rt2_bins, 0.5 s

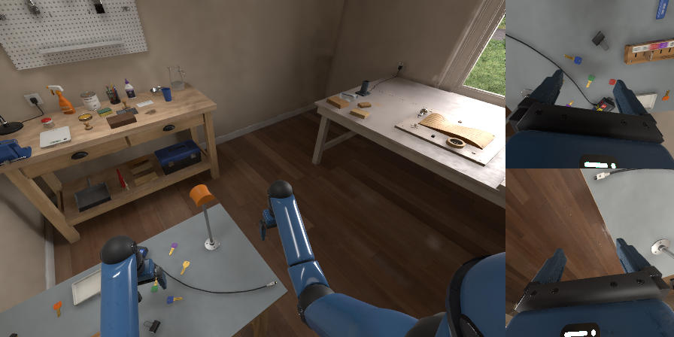R 563 -244 152, 0 0 -100, 0 100 0, 94. L 487 213 152, 0 0 -100, 0 100 0, 94. Base. Camera 111 -23 900, 73 -21 -65, -28 -96 0

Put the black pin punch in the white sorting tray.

0 128 128 128 128 128 128 0 109 180 121 140 107 156 109 128 128 128
